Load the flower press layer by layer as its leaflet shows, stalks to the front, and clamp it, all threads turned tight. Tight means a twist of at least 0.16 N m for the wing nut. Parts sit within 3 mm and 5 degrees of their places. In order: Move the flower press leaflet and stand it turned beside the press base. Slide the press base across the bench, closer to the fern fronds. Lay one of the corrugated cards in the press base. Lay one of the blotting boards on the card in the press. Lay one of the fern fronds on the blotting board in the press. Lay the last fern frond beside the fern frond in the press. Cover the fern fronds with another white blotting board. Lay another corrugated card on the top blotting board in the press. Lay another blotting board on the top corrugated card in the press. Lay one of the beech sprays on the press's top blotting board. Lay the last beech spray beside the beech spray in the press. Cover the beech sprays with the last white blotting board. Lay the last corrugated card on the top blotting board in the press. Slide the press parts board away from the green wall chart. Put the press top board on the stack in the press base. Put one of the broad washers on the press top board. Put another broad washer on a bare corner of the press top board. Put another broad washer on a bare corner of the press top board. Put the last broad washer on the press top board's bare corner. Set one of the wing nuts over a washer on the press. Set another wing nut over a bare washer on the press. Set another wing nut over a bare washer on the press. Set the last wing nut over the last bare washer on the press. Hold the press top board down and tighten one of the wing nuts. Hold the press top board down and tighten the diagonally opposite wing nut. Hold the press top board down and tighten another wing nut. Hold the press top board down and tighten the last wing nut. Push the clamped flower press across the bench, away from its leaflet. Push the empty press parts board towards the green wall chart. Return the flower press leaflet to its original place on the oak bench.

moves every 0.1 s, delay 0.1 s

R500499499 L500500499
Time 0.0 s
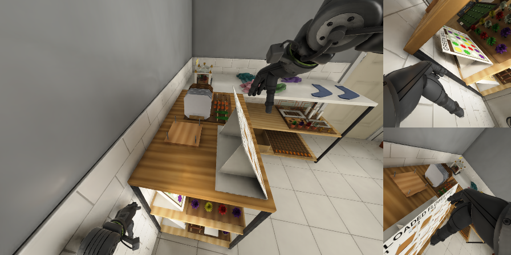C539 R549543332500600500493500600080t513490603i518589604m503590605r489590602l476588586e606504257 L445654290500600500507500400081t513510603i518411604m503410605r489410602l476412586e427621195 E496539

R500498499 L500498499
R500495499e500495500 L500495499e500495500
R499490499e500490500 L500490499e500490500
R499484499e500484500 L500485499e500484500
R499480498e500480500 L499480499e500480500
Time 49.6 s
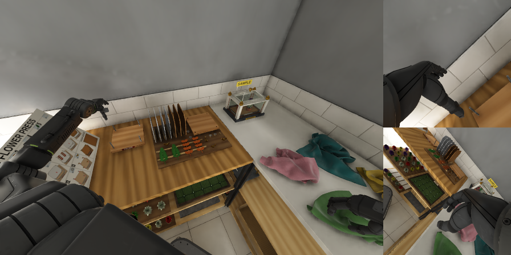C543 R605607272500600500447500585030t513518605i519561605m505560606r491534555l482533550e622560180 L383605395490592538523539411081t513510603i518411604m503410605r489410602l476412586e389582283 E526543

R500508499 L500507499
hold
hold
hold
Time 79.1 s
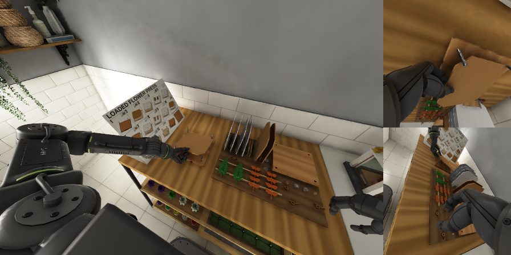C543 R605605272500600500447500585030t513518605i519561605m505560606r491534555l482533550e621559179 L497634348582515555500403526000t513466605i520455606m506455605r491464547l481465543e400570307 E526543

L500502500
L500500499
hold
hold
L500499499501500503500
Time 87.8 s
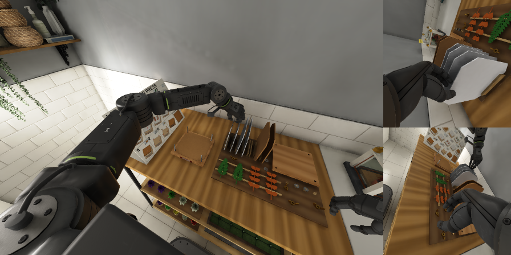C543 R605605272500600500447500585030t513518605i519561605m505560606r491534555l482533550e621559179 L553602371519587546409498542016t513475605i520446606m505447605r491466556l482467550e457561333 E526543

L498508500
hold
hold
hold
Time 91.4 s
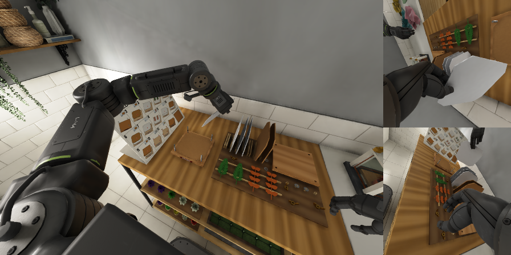C543 R605605272500600500447500585030t513518605i519561605m505560606r491534555l482533550e621559179 L530581362536556575444449565000t513466604i521456605m505456605r492465548l482466544e432551329 E526543

L462537483524524510500e459510484
L461537484525523510500
L462537484525523510500
L462535485524523509500
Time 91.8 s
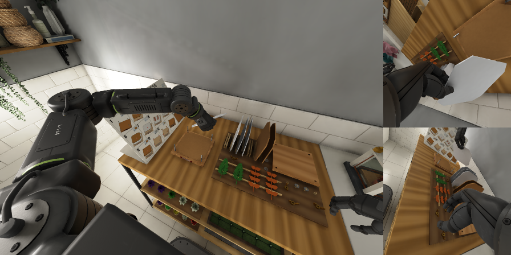C543 R605605272500600500447500585030t513518605i519561605m505560606r491534555l482533550e621559179 L517594356553537576470424558000t513466604i521456605m505456605r492465548l482466544e417555323 E526543

L462535485524523509500
L462536485525523509500
L463535485524522510500
L465533486523521509500
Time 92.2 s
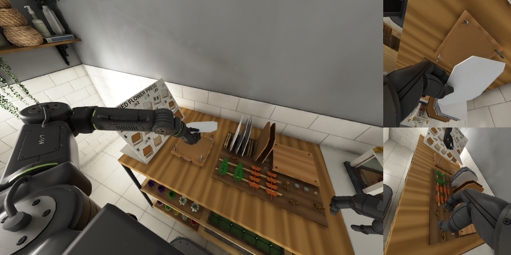C543 R605605272500600500447500585030t513518605i519561605m505560606r491534555l482533550e621559179 L505606351570522568494407536000t513466604i521456605m505456605r492465548l482466544e404559313 E526543

L470528488520518508500i497511495m499508496r500499499l500499499
L477521491515514506500
L486513494509509504500
L493506497
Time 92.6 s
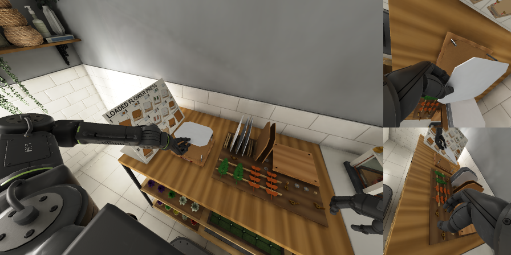C543 R605605272500600500447500585030t513518605i519561605m505560606r491534555l482533550e621559179 L497615347581515557507402517000t513466604i522458605m504456605r492464547l482465543e397561306 E526543

hold
Lt503480491
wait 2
L500503500498500497500
L501508501495500495500
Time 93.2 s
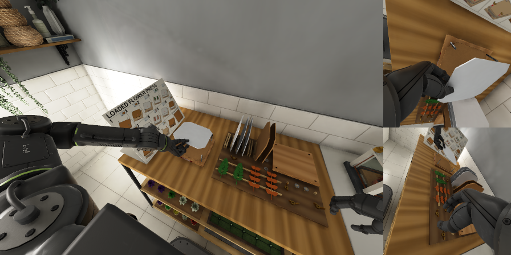C543 R605605272500600500447500585030t513518605i519561605m505560606r491534555l482533550e621559179 L496615347581515556507402516000t513466604i522458605m504456605r492464547l482465543e397561305 E526543

L501517501494500494500
L501523501495500495500
L500529501
L500530500i494511495
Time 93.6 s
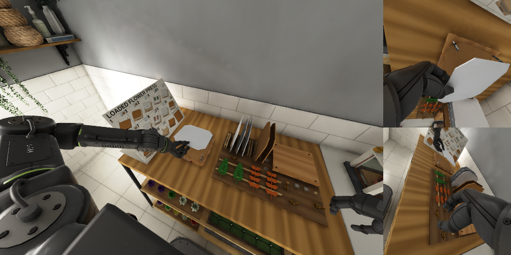C543 R605605272500600500447500585030t513518605i519561605m505560606r491534555l482533550e621559179 L497622348582514555501403522000t513466604i522458605m504456605r492464547l482465543e398563307 E526543

L500528500
L500523500
L500517500501500499500i501510495
L500511500
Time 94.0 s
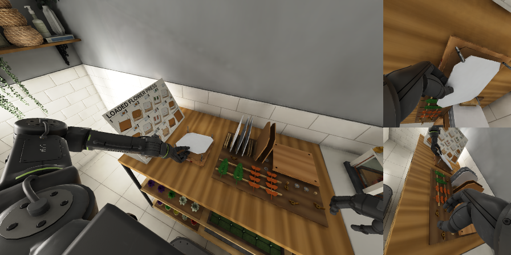C543 R605605272500600500447500585030t513518605i519561605m505560606r491534555l482533550e621559179 L497631348582513555500403522000t512466604i515457605m504457605r492464547l482465543e401567309 E526543

L500506500
hold
Lt502481491i497511495
hold
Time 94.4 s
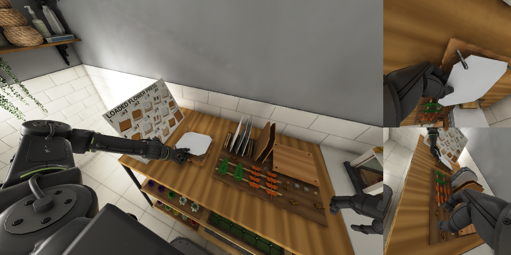C543 R605605272500600500447500585030t513518605i519561605m505560606r491534555l482533550e621559179 L497634349582512555500402522000t513466604i520457605m504456605r492464547l482465543e401568309 E526543

hold
L500499499501501503500
L500499499501502506500
L500499499501502509500
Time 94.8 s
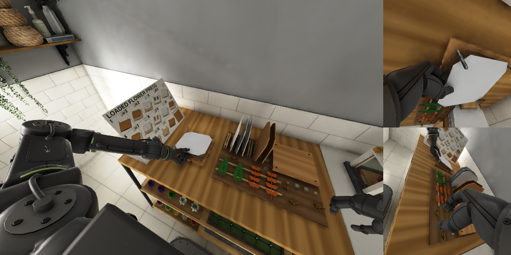C543 R605605272500600500447500585030t513518605i519561605m505560606r491534555l482533550e621559179 L497634348583513555502402521000t513466604i519456605m504456605r492464547l482465543e402567309 E526543

L500499499501502509500
L500499499501502506500
hold
hold
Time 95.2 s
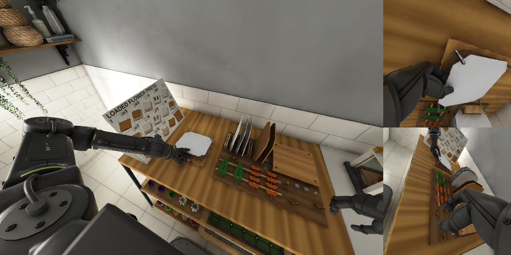C543 R605605272500600500447500585030t513518605i519561605m505560606r491534555l482533550e621559179 L497634348582521553511403520000t513466604i519456605m504456605r492464547l482465543e403566311 E526543

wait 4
Lt501481491
hold
hold
Lt500490497i499505498m500504498
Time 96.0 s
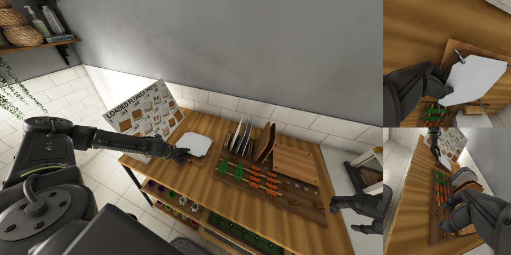C543 R605605272500600500447500585030t513518605i519561605m505560606r491534555l482533550e621559179 L497634348582521553512403520000t513466604i519456605m504456605r492464547l482465543e403566311 E526543

Lt501500500i500500501m500501500
Lt500501500i500499500m500499500
Lt500501500i500498500m500498500
Lt500501499i500498499m500498499
Lt500502500i500497500m500497500
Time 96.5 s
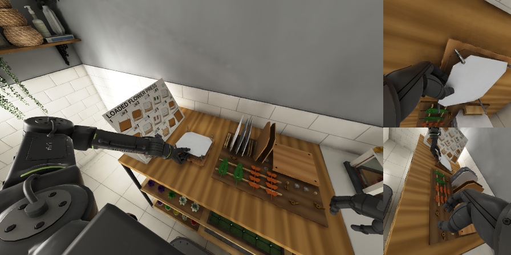C543 R605605272500600500447500585030t513518605i519561605m505560606r491534555l482533550e621559179 L497634348582521553512403520002t513468604i519454605m504454605r492464547l482465543e403566311 E526543

Lt500505500i500495500m500495500r500500502l500501503
Li500495500m501495500r500501503l500501502
Lr500501506l501502505
Lr500501505l500501502
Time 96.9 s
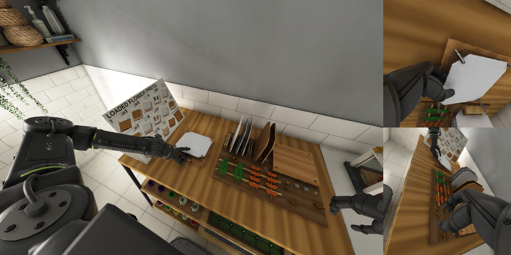C543 R605605272500600500447500585030t513518605i519561605m505560606r491534555l482533550e621559179 L497634348583521553512403520011t513473604i519449605m505449605r492465550l482466545e403566311 E526543

L500499499497500501500l501502503
L499500498493500504500l500501502
L498500497487500506500r500500502
L498501495483500508500e511488511
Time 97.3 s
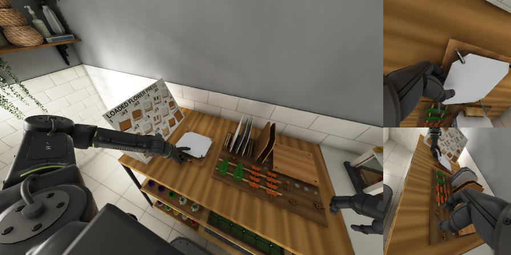C543 R605605272500600500447500585030t513518605i519561605m505560606r491534555l482533550e621559179 L497634348582528551515405527012t513473604i520448605m505448605r492466554l482468549e404565312 E526543

L498501494481500509500l500500501
L497501493482500509500
L496500490486500507500
L494500488
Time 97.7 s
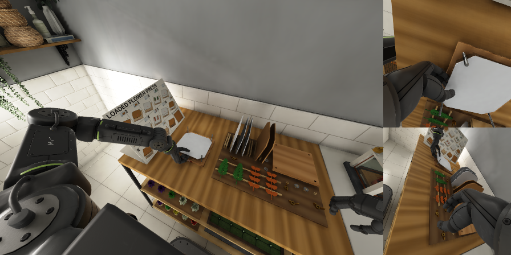C543 R605605272500600500447500585030t513518605i519561605m505560606r491534555l482533550e621559179 L496636345578546543524415547012t513473604i520448605m505448605r492466555l482468549e406561315 E526543

L494500486
L494500487
L495500490
hold
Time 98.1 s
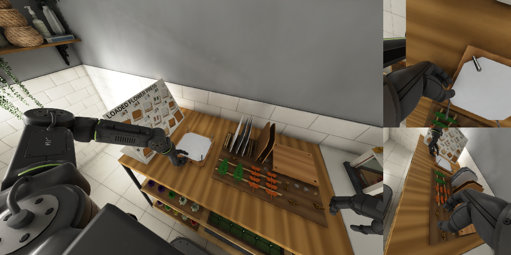C543 R605605272500600500447500585030t513518605i519561605m505560606r491534555l482533550e621559179 L494636341577548542525417549012t513473604i520448605m505448605r492466555l482468549e405561313 E526543

hold
hold
L500502503
L501503506
L503503507
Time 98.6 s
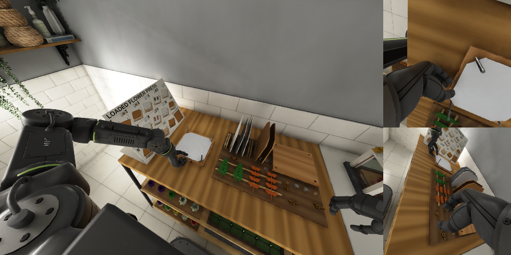C543 R605605272500600500447500585030t513518605i519561605m505560606r491534555l482533550e621559179 L494636341577548542525417549012t513473604i520448605m505448605r492466555l482468549e405562314 E526543

L503502506
L501500502
L498498498
L496497493
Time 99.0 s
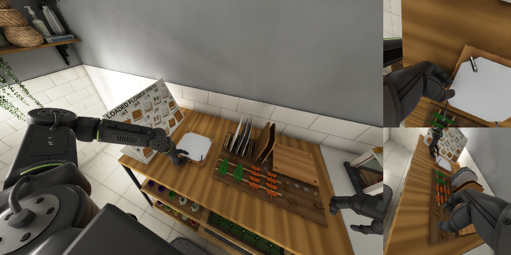C543 R605605272500600500447500585030t513518605i519561605m505560606r491534555l482533550e621559179 L494637343577548542526417549012t513473604i520448605m505448605r492466555l482468549e406562314 E526543

L495496490
L496497491
hold
hold
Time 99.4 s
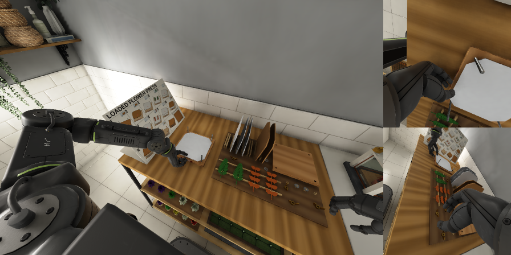C543 R605605272500600500447500585030t513518605i519561605m505560606r491534555l482533550e621559179 L493636341577548542525416549012t513473604i520448605m505448605r492466555l482468549e404562313 E526543

hold
L498497497
L497494495
L496491493
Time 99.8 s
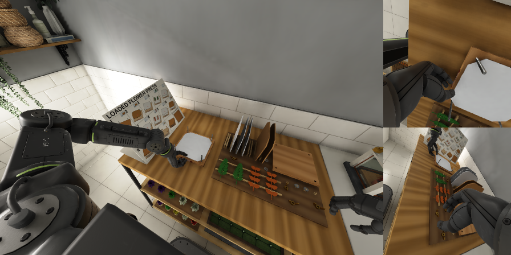C543 R605605272500600500447500585030t513518605i519561605m505560606r491534555l482533550e621559179 L493635340577548542525417549012t513473604i520448605m505448605r492466555l482468549e403561312 E526543

L496490493
L497490493
L497491494
L498494495
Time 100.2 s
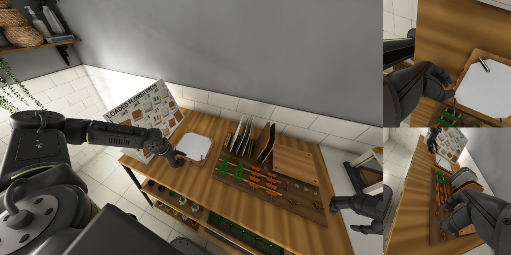C543 R605605272500600500447500585030t513518605i519561605m505560606r491534555l482533550e621559179 L492632337577548542525416549012t513473604i520448605m505448605r492466555l482468549e401560310 E526543

hold
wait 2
Li500499500
Lt512496500i502488502m501495502r500501501
Lt532482493i503467499m501476505r500502512l501500505
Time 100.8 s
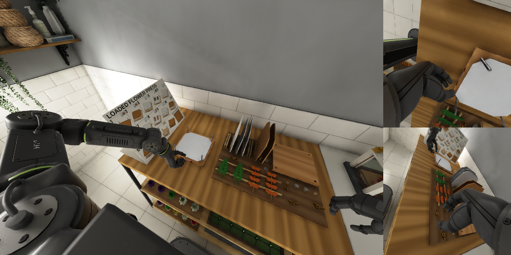C543 R605605272500600500447500585030t513518605i519561605m505560606r491534555l482533550e621559179 L491631337577548542525417549014t515473604i520446606m505447605r492466555l482468549e401560309 E526543

Lt541467481i503448488m500451499r497481539l497493526
Lt530456468i501446476m498440487r494437541l488462537
Lt504454463i499467482m498451479r493412512l482436520
Lt493469475i499486489r496430488l487438497
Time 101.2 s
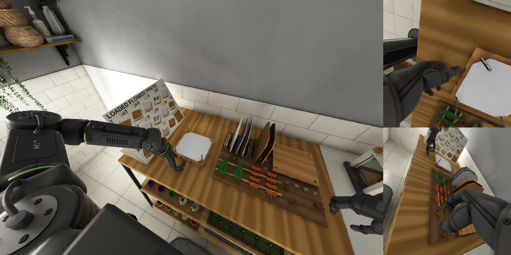C543 R605605272500600500447500585030t513518605i519561605m505560606r491534555l482533550e621559179 L492631337577548542525416549026t558429575i522391592m504391601r486412602l470436588e401560309 E526543

Lt494486488r500475488l495468489
Lt497500501i498503503m500492495r501497497l499490493
Lt498512508i495526515m499523507r501517510l500503503
Lt490523511i493553518m500562495r503558509l506532511
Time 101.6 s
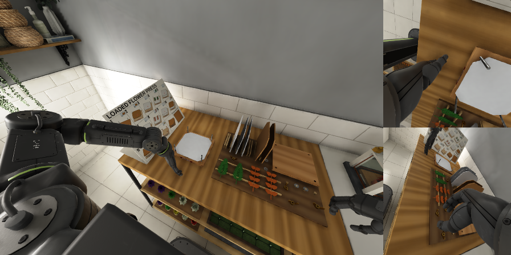C543 R605605272500600500447500585030t513518605i519561605m505560606r491534555l482533550e621559180 L491631337577549541526417549013t549418567i519394595m503391601r486387590l465402577e401560310 E526543

L500501500501500499500t480533506i495563511m502573469r505578481l513561496
Lt473535497i499549501m503550457r505562460l514558472
Lt480527494i501526496r503527463l505534466
Lt488515495i500508498l504508478
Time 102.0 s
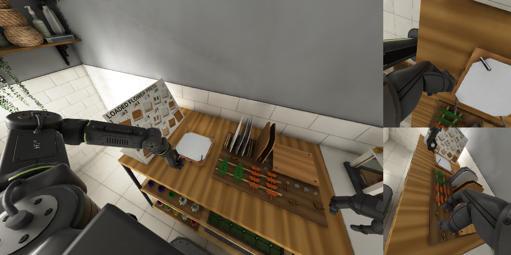C543 R605605272500600500447500585030t513518605i519561605m505560606r491534555l482533550e621559179 L492631337577548542525416549000t525456571i515457605m505463566r491466563l478468559e400560309 E526543

Lt495506498i500502499r500501494l503500492
Lt497503498i500501500m500500499r500500496l501500496
L500499499497497500500i500502500r500499496l501500497
L500498500494493501500i500501500r500499498
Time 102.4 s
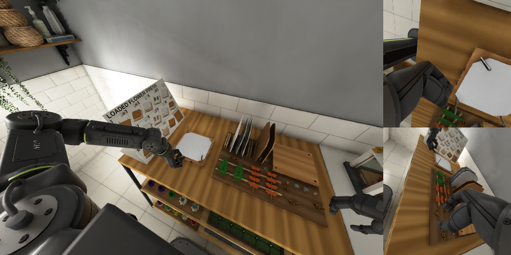C543 R605605272500600500447500585030t513518605i519561605m505560606r491534555l482533550e621559179 L492631337577548542525417550000t518463568i514459605m505464563r492467556l481468551e401560309 E526543

L501497500489487502500
L502496501485482502500
L502496501481478503500
L503496501479476503500e512494512
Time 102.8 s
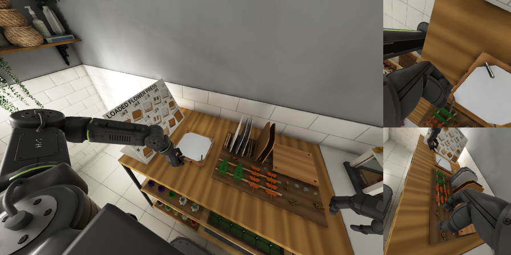C543 R605605272500600500447500585030t513518605i519561605m505560606r491534555l482533550e621559179 L492630338566558547515427567000t518463567i514460605m505464563r492466555l481468550e403560312 E526543

L503495502478475504500e511496511
L503495502478474504500e512496511
L503495503478474504500
L503495503478474503500
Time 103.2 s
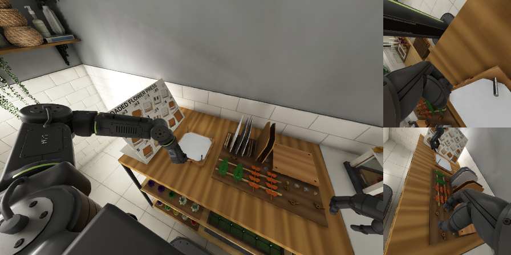C543 R605605272500600500447500585030t513518605i519561605m505560606r491534555l482533550e621559179 L492629339548574548493449586000t518463567i514460605m505464563r492466555l481468550e407558315 E526543

L502495503478474503500
L502496503478474503500
L502496503478474504500
L503496503478474504500
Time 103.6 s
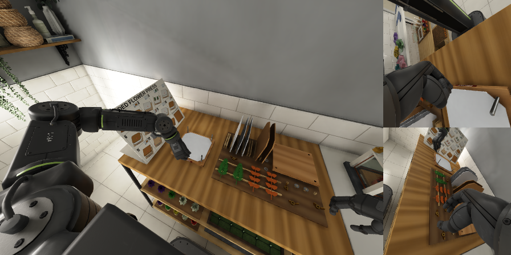C543 R605605272500600500447500585030t513518605i519561605m505560606r491534555l482533550e621559179 L493628340530588538465473590000t518463567i514460605m505464563r492466555l481468550e410559318 E526543

L502496504478474503500
L502496504478475503500e508498506
L502496505479475503500
L502496505479475504500
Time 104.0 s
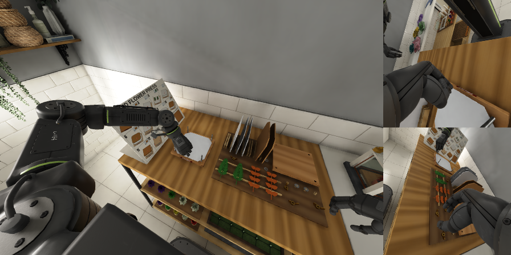C543 R605605272500600500447500585030t513518605i519561605m505560606r491534555l482533550e621559179 L493627341516597519438495579000t518463567i514460605m505464563r492466555l481468550e413558320 E526543

L501496504479475503500
L501497504481477503500
L500498503485482502500
L500498502490487502500
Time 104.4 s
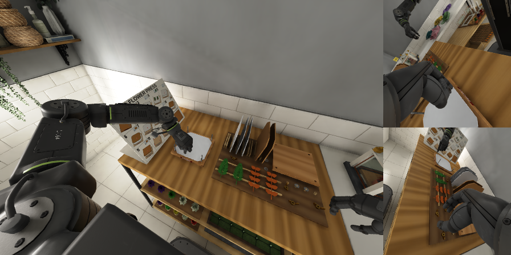C543 R605605272500600500447500585030t513518605i519561605m505560606r491534555l482533550e621559179 L494626342510600499419508558000t518463567i514460605m505464563r492466555l481468550e414559321 E526543

L500499500494493501500
hold
hold
hold
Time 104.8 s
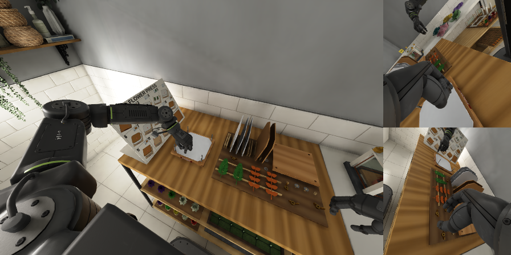C543 R605605272500600500447500585030t513518605i519561605m505560606r491534555l482533550e621559179 L494626342509599494415511552000t518463567i514460605m505464563r492466555l481468550e414559321 E526543

L499508500
L499517500501500500500
L500526500
L500528500501499500500
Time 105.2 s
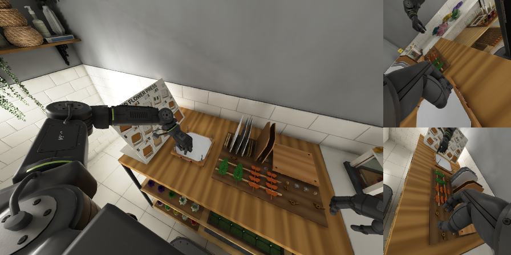C543 R605605272500600500447500585030t513518605i519561605m505560606r491534555l482533550e621559179 L494631342509599495415510552000t518463567i514460605m505464563r492466555l481468550e415562321 E526543

L500525500e508508504
L500518500
L501510501
L501504503
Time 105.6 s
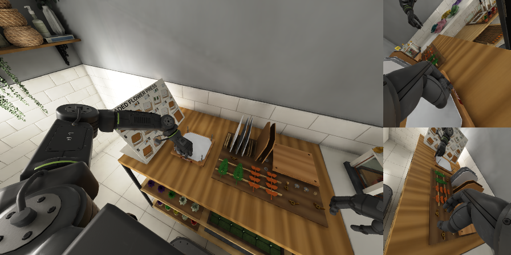C543 R605605272500600500447500585030t513518605i519561605m505560606r491534555l482533550e621559179 L494639342509599495415510551000t518463567i514460605m505464563r492466555l481468550e417564322 E526543

L502501505
L502500505
hold
L500499501
